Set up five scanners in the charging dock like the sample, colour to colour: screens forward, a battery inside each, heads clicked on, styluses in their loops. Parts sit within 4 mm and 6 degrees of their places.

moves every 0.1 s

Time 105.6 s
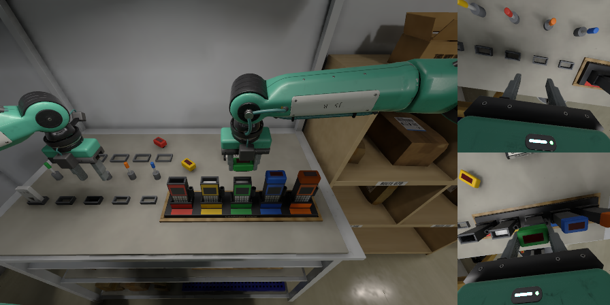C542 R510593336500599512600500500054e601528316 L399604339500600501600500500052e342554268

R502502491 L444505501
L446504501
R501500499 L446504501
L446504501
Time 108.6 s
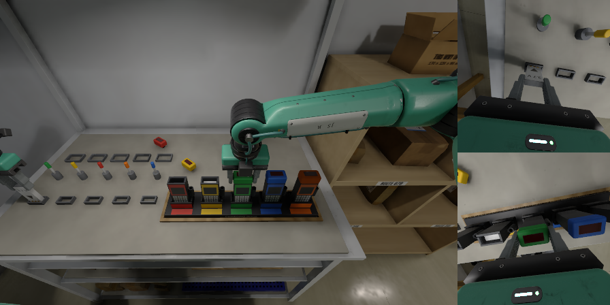C542 R510605335500599512600500500067e601534318 L336618342500600500600500501037e338558249

L515467499
L530469497
R502497498 L544477497
R502491499 L552483498
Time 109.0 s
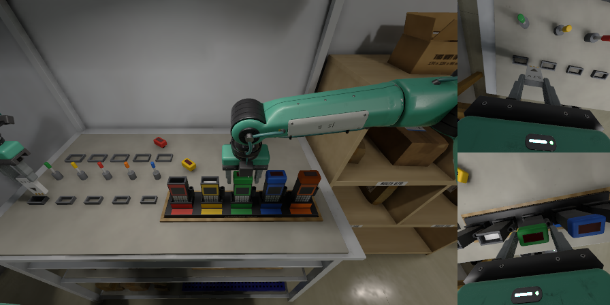C542 R510604335500599512600500500067e601534318 L350607341500600500600500501037e338558249

R501484500 L554485498
R500474503e499485496 L554485497
R499468507 L554485496
R497472520498500500500 L554485497
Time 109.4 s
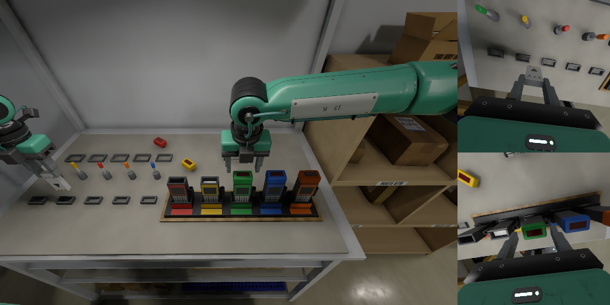C542 R510593338500599512600500500067e601528316 L373601340500600500600500501037e339557254

R495481535496500500500 L554486497
R494489547495500500500 L555486499e506495528
R493492550495500500500 L555486498e508492530
R493496545495500500500 L554485497e510491533
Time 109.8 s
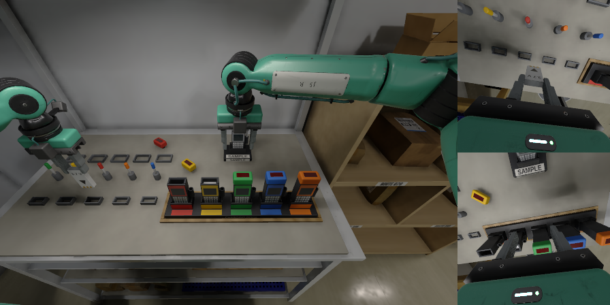C542 R507589357500600503600500500067e594530319 L395596339500600500600500501037e341556264

R494499538496500500500 L554485496
R496502526 L555484497
R499504515499500500500 L554485498
R500503506 L555485497500501500500
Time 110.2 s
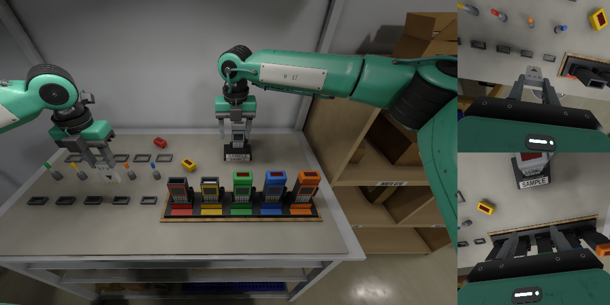C542 R505590367500600499600500500067e587533322 L418590339500600500600500501037e346552279

L556485496e523486543
L555485497e525485542
L553485497e529484541
L554485497
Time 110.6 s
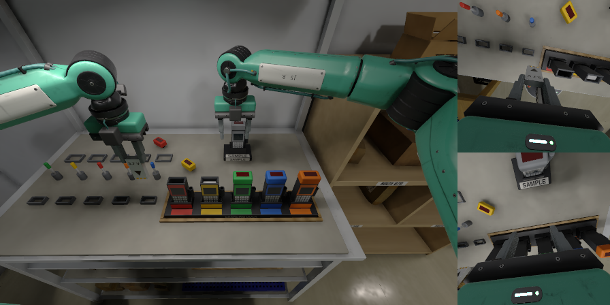C542 R505590367500600500600500500067e586533322 L441584337500600500600500500037e357546297

L553486497
L548490497
L540494497
L528499498
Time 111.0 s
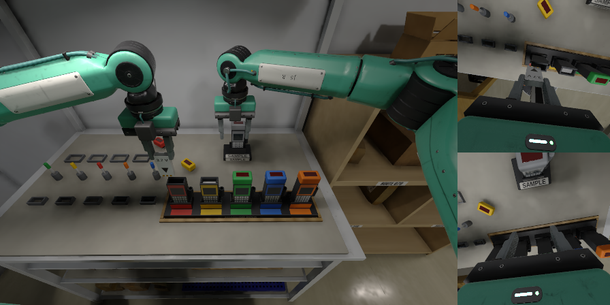C542 R504590367500600500600500500067e586533322 L459580336500600500600500500037e370541311

L517502498
L507502499
hold
hold
hold
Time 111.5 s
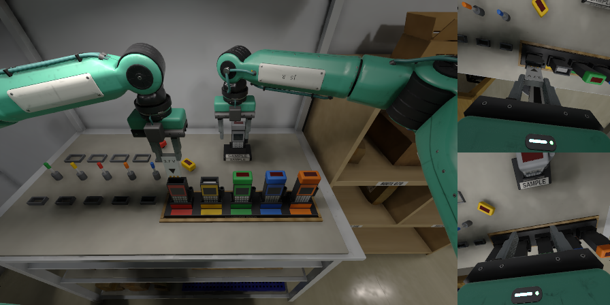C542 R505590367500600500600500500067e586533322 L462581336500600500600500500037e374541314

L501506498
L501512498
L501516498
L501516499e500506501
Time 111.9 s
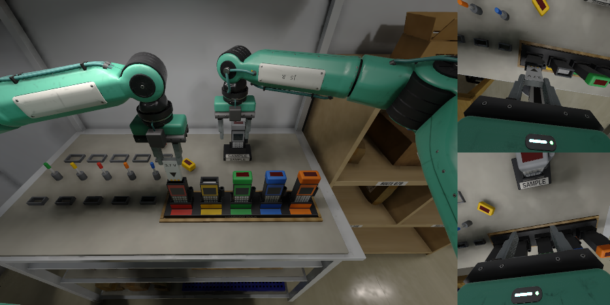C542 R505590367500600500600500500067e586533322 L462586336500600500600500500037e373543314

L501521499501500500500e498507500
L501526498
L501528498
L500527499
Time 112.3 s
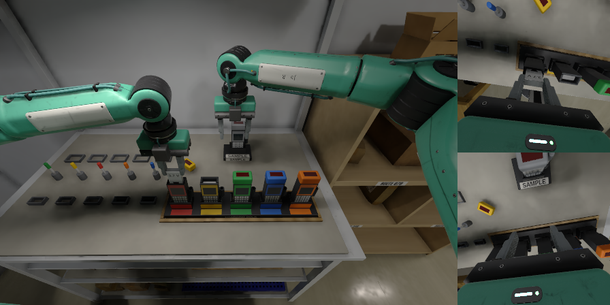C542 R505590367500600500600500500067e586533322 L462597336500600500600500500037e372547314

L501520499
L501513499500500500513
L501505499
hold
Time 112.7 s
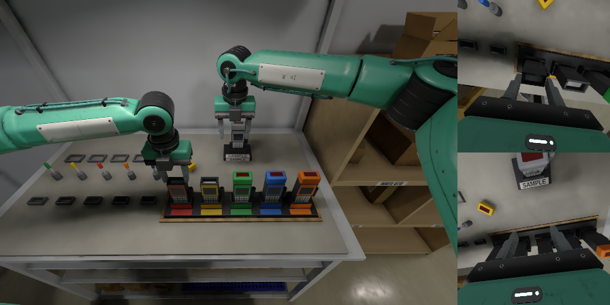C542 R505590367500600500600500500067e586533322 L462603336500600500600500500050e372551314

hold
L501498499
L499492502
L497487506500501500500
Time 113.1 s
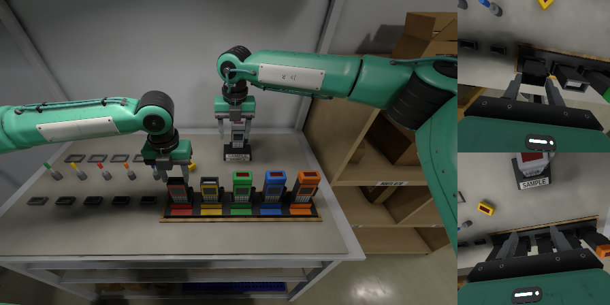C542 R505590367500600500600500500067e586533322 L462602337500600500600500500050e372550314

L492490517500504500500
L486496528500507500525
R501500499 L480504539500509500500
L477511546500510500500e497505498
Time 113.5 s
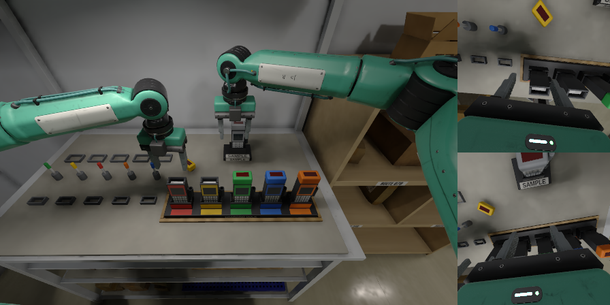C542 R505590367500600500600500500067e586533322 L456601348501600500600499491075e370551313

L476514548500511501500
R500499499500501501500 L475514549501511501500
R496502500501503501500 L476514547501511500500
R489508502500506500508 L476515548501511500500
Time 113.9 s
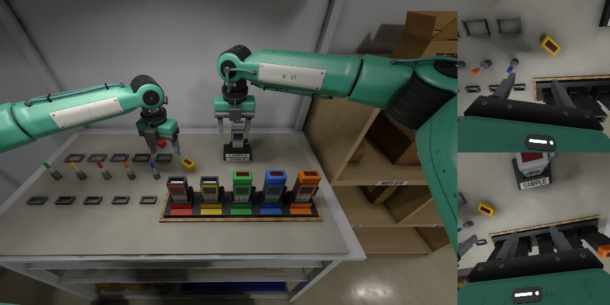C542 R504590368500600500600500498067e586533322 L446606369500600500597500476075e371553313

R477516504500510500500 L476515549501511500500e512507511
R468523507500515500500 L476515548501511500500e514504512
R462528508501518500500 L476514547501511500500
R459530509501519500500 L476514548501511501500
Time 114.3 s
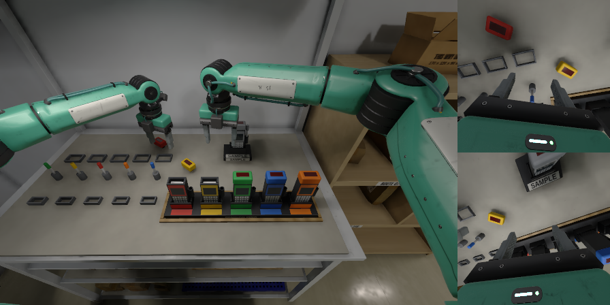C542 R491600371500600500598500478075e573538326 L435613390501600500592499460075e376556317

R459529509501519501500 L477514548501510501500
R460529509501519501500 L478514547501510500500
R459529509501520501500 L480515542501510500500
R460529509500519500500 L484515534501508500500
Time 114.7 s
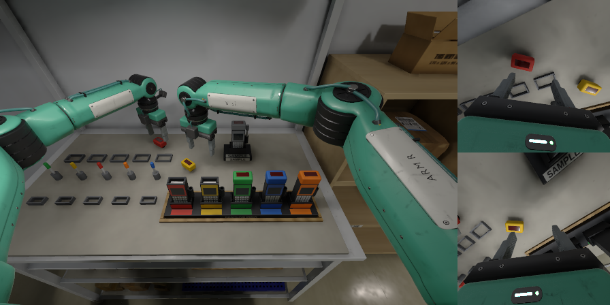C542 R474613375500600500587500452075e553546327 L425620409501600500585499447075e386560324

R465528507500517500500 L490514522501505501500
R472525505501513500500 L495510512501503501500
R482519503502509501500
R491513501501505501500 L502500500
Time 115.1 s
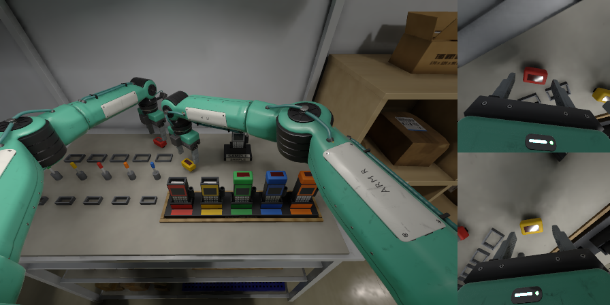C542 R461624378500600500576500435075e537555325 L422625416500600500582500443075e393563327

R498506500
hold
R501499499
hold
R501499499 L501499498
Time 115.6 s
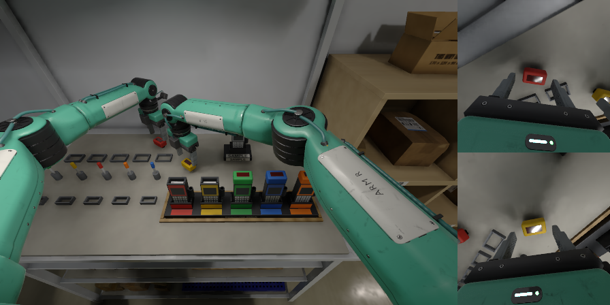C542 R460626379500600500575500434075e536556325 L422625416500600500582500443075e393563327

R501505499500499500500 L501505496e503501502
R502513498 L500512495500499499500
R502520498500499499500 L500519496
R501521499 L501522497
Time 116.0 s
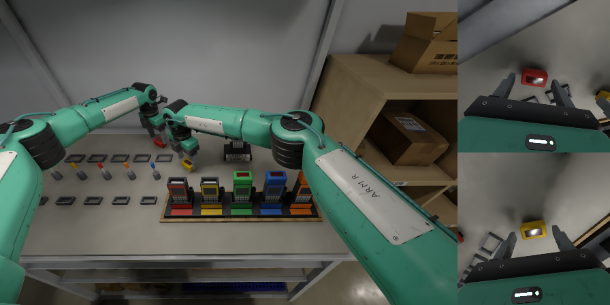C542 R460631379500600500576500435075e535559324 L422630415501600500583500444075e392565327

R500517499 L502517498
R501510499 L501510499
R502504498 L501503499
hold
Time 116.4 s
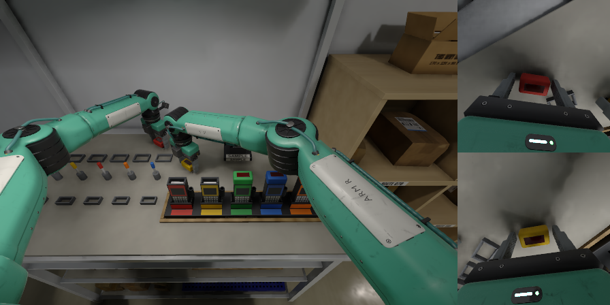C542 R460636379501600500576500435075e534562324 L422636415501600500582499443075e392567327

hold
R501499499500500500460 L501498499500500500460
R501499499500500500460 L501499499500500500460
R501499499500500500460 L501499498500500500460
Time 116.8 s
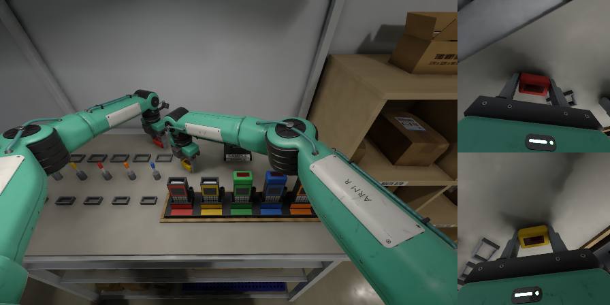C542 R460637379501600500576499435055e534562324 L422636415501600500582499443054e393567327

R501498498501500501490 L500499498500500501460
R501497498501500501490 L500497498500500501490
R501489499500500500490 L501492499500500500490
R502479498500499500500 L501484498501500500490
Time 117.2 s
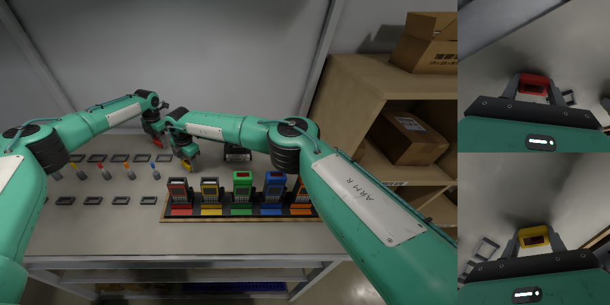C542 R460635379500600500576500435054e534561324 L422635415500600500582500443054e392567327

R510467496500496500500 L504473493501499500500
R521461494500493500500e524473506 L508466485500497500500e490484495
R534461493500489500500 L514468473500494500500e482484490
R543463491499485500500 L520473462500492500500
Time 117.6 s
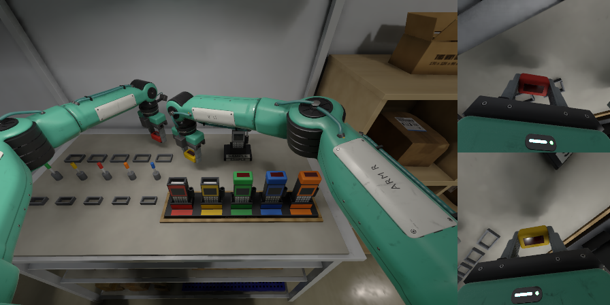C542 R468621377500600501582500443054e546550326 L425623409500600501585500447054e386561324

R547465490499483500500 L523477456499491500500
R547466489499483500500 L524478454499490500500
R548466489499483499500 L524478453499490500500
R548466489499483499500 L524478453499490500500
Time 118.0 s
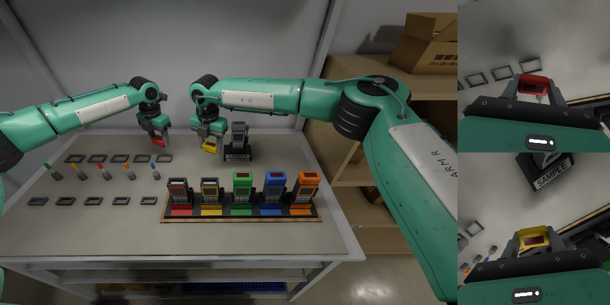C542 R487607373500600501593500465054e568541327 L434615391500600501591500460054e376558317

R548466489500483500500 L525478453499490499500
R547467490500483500500 L525479454499490499500
R543470491499484499500 L524479454499490500500e494486494
R537476492499486499500 L524479454500490500500e497484496
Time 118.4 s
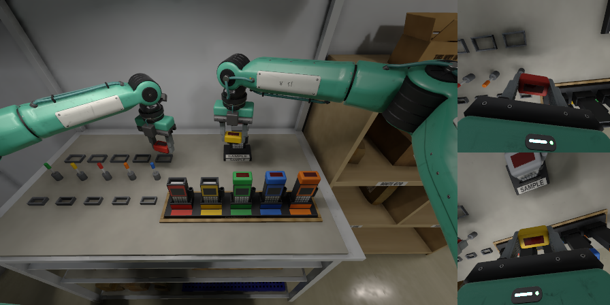C542 R506593369500600501599500488054e587534322 L444606372500600501596500473054e371554313

R528486493499490500500 L524478453500490500500
R520495495500494500500 L525478453499490500500
R510500497500497500500 L524479454499490500500
L524480455499490500500
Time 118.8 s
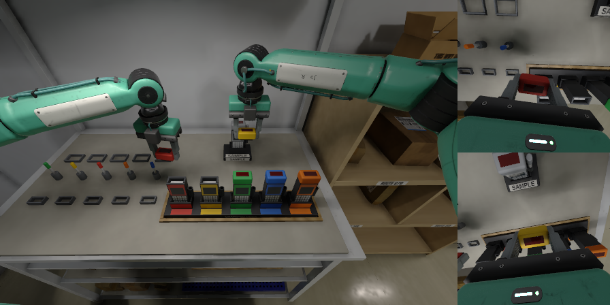C542 R514589367500600500600500499054e595533319 L454597352500600501599500488054e370549312

L522484459500491499500e505489503
R500499499 L519490465499492499500
L514497475499494500500
L509501484
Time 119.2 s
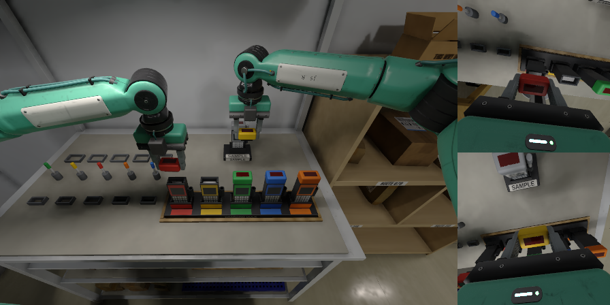C542 R514590367500600500600500499054e595533320 L461593338500600500600500499054e372546313

L504502492500499500500
hold
L501499499
hold
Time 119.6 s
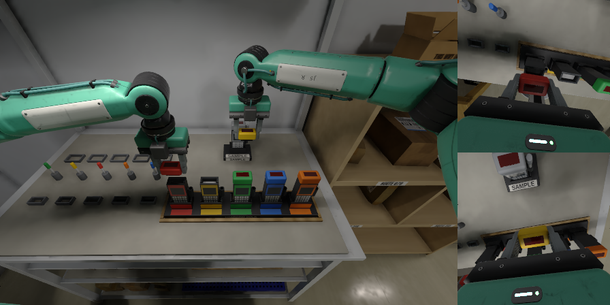C542 R514590367500600500600500499054e595533320 L462593336500600500600500500054e372546314

L501500499
L501507500
L501514500
L502518500
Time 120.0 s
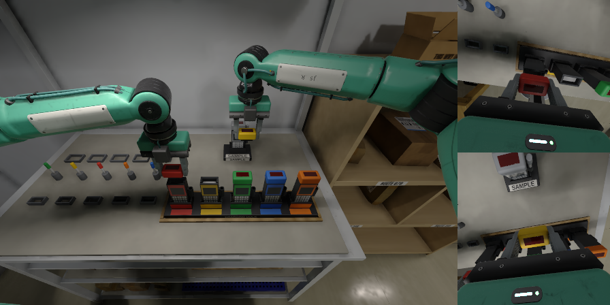C542 R514590367500600500600500499054e595533320 L462598337500600500600500500054e372547314

L502518499
L501517499
L501515499
L500513499
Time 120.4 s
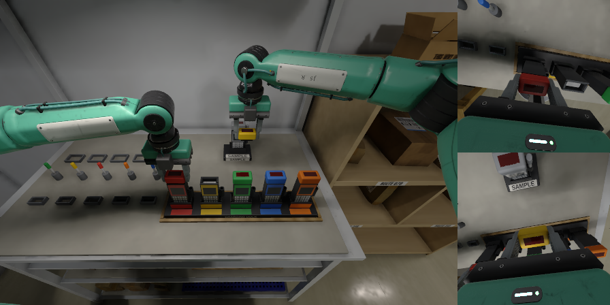C542 R514590367500600500600500499054e595533320 L462603337500600501600500500054e372551315

L500515499
L500514499
L500510499
L500505499
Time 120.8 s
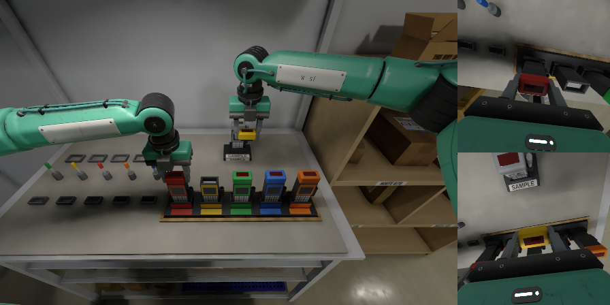C542 R514590368500600500600500499054e594533320 L462604337501600501600499500054e372552315

L500500499499499501513
L500499499
L501498499
L501497498
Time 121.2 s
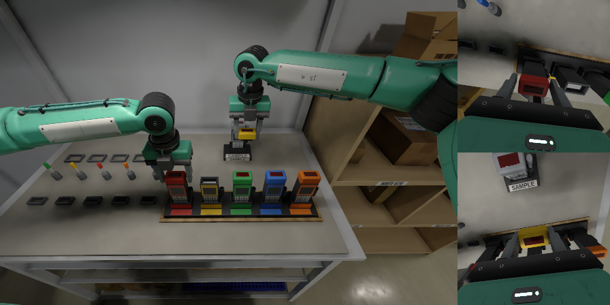C542 R514590367500600500600500499054e595533319 L462604337500600500600500501067e372551314

L501496498
L500491499
L500483499e502489500
L499475500500502500500
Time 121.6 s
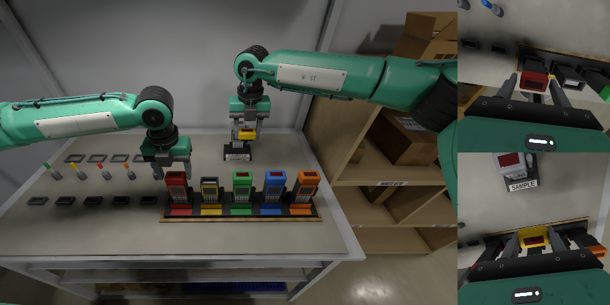C542 R514590367500600500600500499054e595533319 L462599337500600500600500501067e372549314

L497470501501504500500
L492477504501507500500
R500499498 L486488507500512500460
R496499495 L481497510500516500460
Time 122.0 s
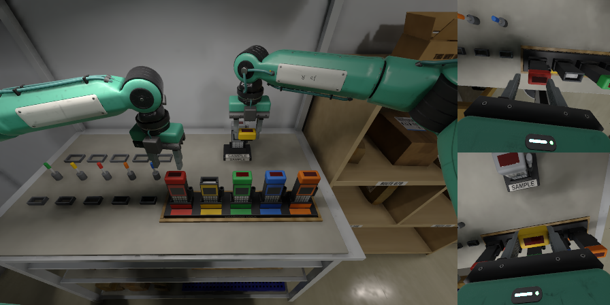C542 R514590367500600500600500499054e595533320 L457592340500600500599500487043e370546312

R491499489 L479501512500518500471
R482499478e490495502 L478503512500519500500
R475499469e487493502 L477503512500520501500
R469500463 L476503512500520501500
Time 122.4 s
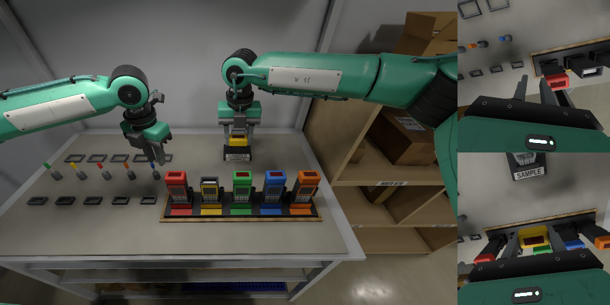C542 R506590357500600500600500499054e592530320 L448593345500600500591500460025e365548307

R467501461 L477504512500520500500
R466501460 L477507512500520500500
R467501461 L477510512500520500500
R472505466 L477510512500519500500e493503491
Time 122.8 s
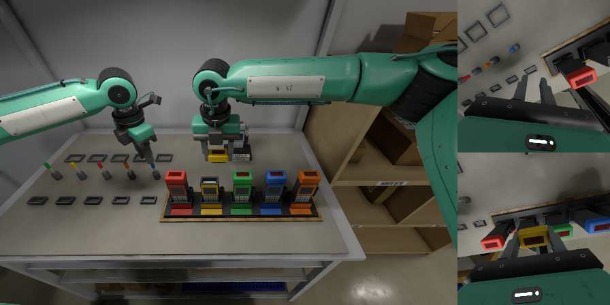C542 R491590342500600500600500499054e583529322 L438596351501600499576499435025e360552302

R479508473 L478510512501519500500
R487509482 L478509513501520500500
R493507490 L479509512500520501500
R498504495 L478510512500520501500
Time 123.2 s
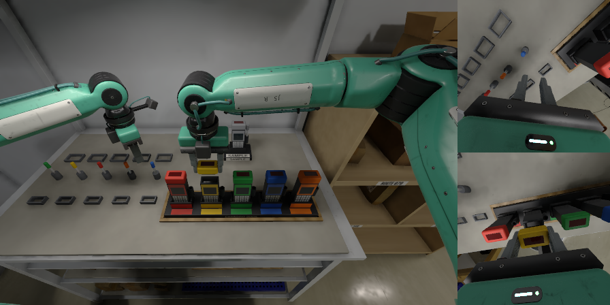C542 R486594335500600500600500499054e578529323 L428601357500600500554500416025e357553298

L478510512501520500500
L477510512501520500500
L477509512500519500500
L478510513500519500500
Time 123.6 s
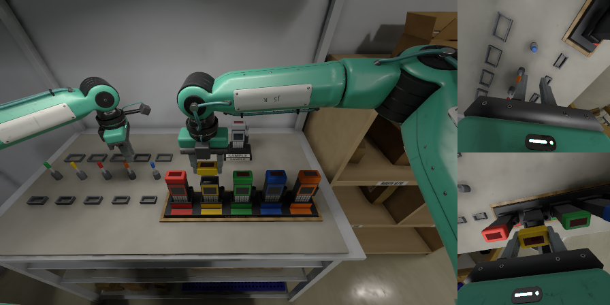C542 R486594335500600500600500499054e578529323 L418605363501600500528500404025e355555295

L479510512500519500500
L480510510500518500500
L483510509501515500500e499501498
L489511506501510501500
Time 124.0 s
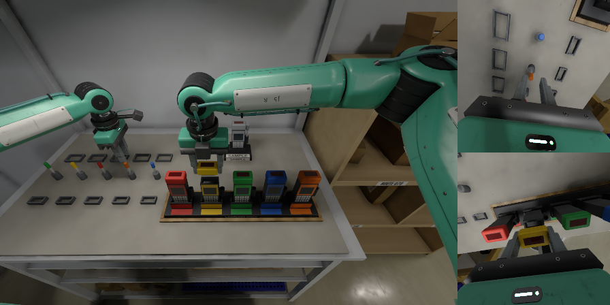C542 R486594335500600500600500499054e578530323 L410611367501600500505500400025e354557293

L494510503501507501500
L498506500
hold
hold
hold
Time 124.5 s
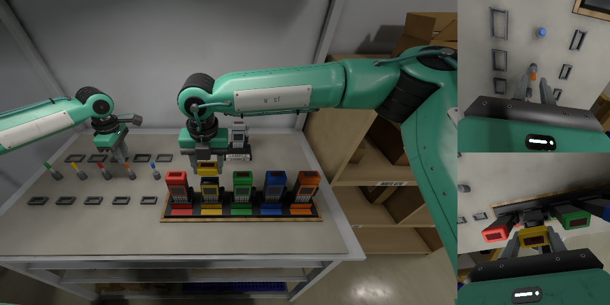C542 R486595335500600500600500499054e578530323 L409613368500600500500500400025e353558293

hold
R501507499502500500500 L501505500
R501514500503500500500 L501512500
R501518500503500500500 L501518499499500500500
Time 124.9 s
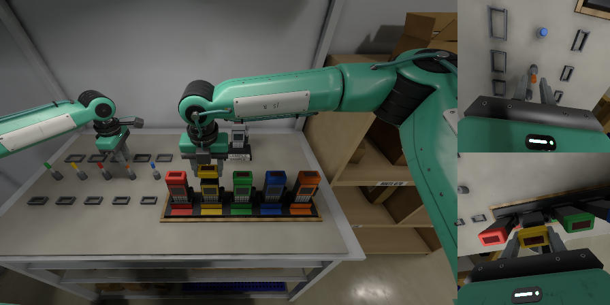C542 R486599336500600503600500499054e577531324 L409617368500600500500500400025e354559293

R501518499502500500500e497506502 L501519499
R501517499 L501515499
R501515499 L501508498501500500475
R502515499 L501503498
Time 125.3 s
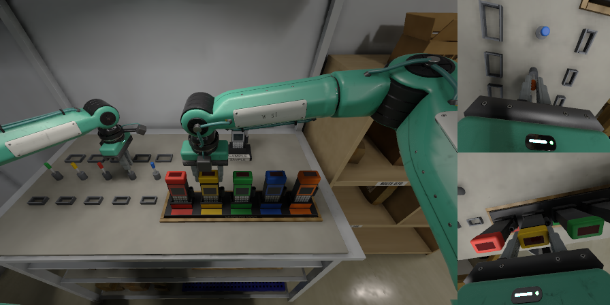C542 R486604336500600504600500499054e577533325 L409622368500600500500500400010e354561294

R501516499
R501516499
R501515499 L501500501
R501506499 L500492500
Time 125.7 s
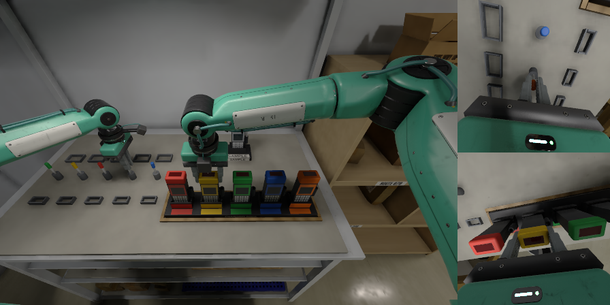C542 R486605336500600504600500499054e576533325 L409622369500600500500500400010e354561294

R501501499500500500513 L501481500
R501500499 L503465499
Re499502501 L507456498500500500500e503485504
L519454495e507483510
